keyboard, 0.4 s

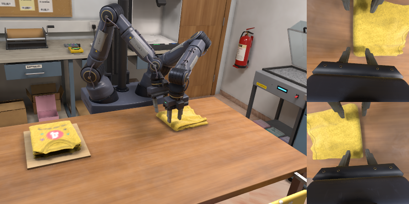R 83 616 1257, 20 96 -18, -87 9 -49, 46. L 142 617 1161, 4 99 12, 87 -9 48, 46. Base. Camera 672, 3 42 91, 100 -7 0

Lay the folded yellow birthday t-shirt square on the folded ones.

R> f12 L> d1 f11 s1
